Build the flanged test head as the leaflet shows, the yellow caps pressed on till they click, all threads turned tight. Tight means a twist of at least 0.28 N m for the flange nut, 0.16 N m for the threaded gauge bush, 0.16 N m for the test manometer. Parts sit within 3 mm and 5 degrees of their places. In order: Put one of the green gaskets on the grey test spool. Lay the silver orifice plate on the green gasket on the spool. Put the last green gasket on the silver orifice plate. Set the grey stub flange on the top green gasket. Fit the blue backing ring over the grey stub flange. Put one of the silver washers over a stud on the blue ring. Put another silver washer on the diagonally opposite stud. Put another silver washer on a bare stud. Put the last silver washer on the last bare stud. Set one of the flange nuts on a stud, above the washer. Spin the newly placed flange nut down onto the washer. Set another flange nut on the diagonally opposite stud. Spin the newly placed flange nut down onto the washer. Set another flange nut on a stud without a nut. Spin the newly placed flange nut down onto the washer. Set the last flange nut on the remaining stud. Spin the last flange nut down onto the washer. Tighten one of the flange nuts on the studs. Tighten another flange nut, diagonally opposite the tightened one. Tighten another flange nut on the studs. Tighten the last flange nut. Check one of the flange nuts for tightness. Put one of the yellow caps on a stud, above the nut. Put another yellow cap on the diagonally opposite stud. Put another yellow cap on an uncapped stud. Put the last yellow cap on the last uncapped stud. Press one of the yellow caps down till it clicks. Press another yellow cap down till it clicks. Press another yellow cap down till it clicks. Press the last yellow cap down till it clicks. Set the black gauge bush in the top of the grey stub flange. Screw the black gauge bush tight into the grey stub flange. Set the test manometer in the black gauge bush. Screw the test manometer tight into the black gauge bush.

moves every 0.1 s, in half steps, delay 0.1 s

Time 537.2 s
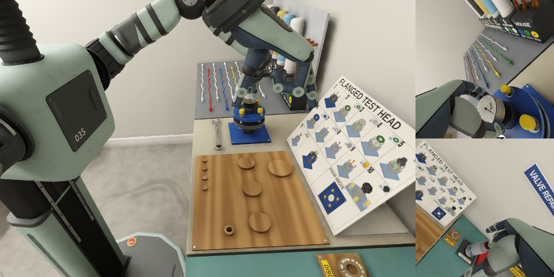C536 R519536321499600500599501488061t513489603i513589604m505537562r491534556e443487282 L534602455498600500518500402046t513490604i520431606m505431606r491467556e486514422

Lt500494500m500504499
Lt501480497i499508499m500511498r500500498
Lt502469492i498515498m499517496
L498498499500510500500t502467490i498517497m499517495r501500497
L497498501500548500500t502466489i499518496m499519494
L496498500498586499500r500500498
L494498500496604499500m501519495r500500498
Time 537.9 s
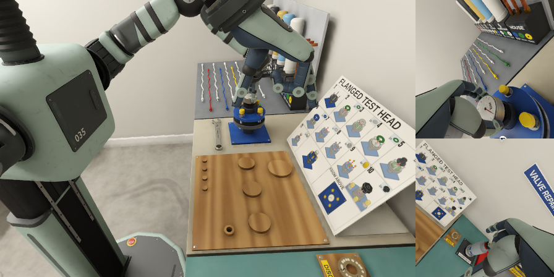C536 R520536320499600500599501488061t513489603i513589604m505537562r491534556e443487282 L535602455498600500494500400042t513487605i520433605m504432605r492467553e482507427

L496498500496608499500t502470491i498515497m501516496r500500498
L496498500498610499500t502468490i498517497m501518495r500500498
L496500500499610497500t502466489r500500498
L496500500499608497500r500500498
L496498500498608499500r500499498
